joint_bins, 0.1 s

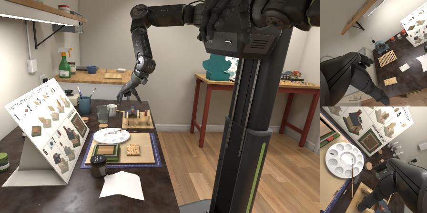R joints 90 44 -141 119 36 -70 118, 395 -257 168, -23 -14 -96, 91 -39 -16, 81, tips 13 -11 103, 20 89 104, 6 90 105, -9 34 55, -18 33 50. L joints -58 81 78 131 79 -77 33, 398 374 486, 0 0 -100, -100 0 0, 81, tips 13 10 103, 18 -89 104, 3 -90 105, -11 -90 102, -24 -88 86. Torso joints 885. Base. Camera 667 704 478, -39 -87 -31, -92 39 7

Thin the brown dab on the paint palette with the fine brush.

129 128 126 129 132 126 133 255 128 128 128 128 128 128 128 128 128 128 128 128 128 128 128 128 128 128 128 128 128 128 255 128 128 128 128 128 128 128 128 128 128 128 128 128 128 128 127 128 128 128
